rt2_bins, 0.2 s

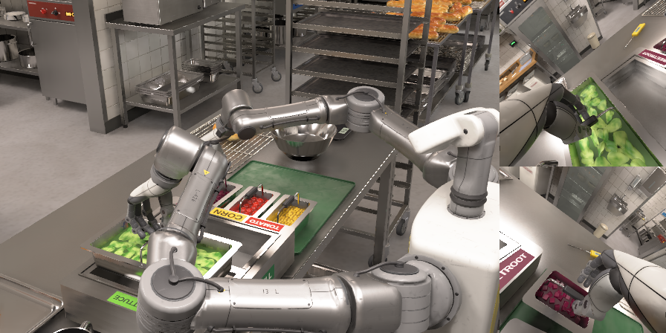R 814 -200 138, -11 0 -99, 99 3 -11, 34, tips 14 25 134, 25 76 136, 7 76 135, -12 76 131. L 645 222 222, -13 0 -99, -99 -7 13, 8, tips 17 -39 135, 26 -64 132, 6 -64 131, -11 -77 131. Base. Camera -146 1050 921, 50 -75 -44, -84 -55 -2

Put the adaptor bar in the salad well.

0 128 129 128 128 128 128 170 128 128 128 128 128 128 128 128 128 128 128 128 128 128 128 128 128 128 255 128 128 128 128 128 128 128 128 128 128 128 128 128 128 128
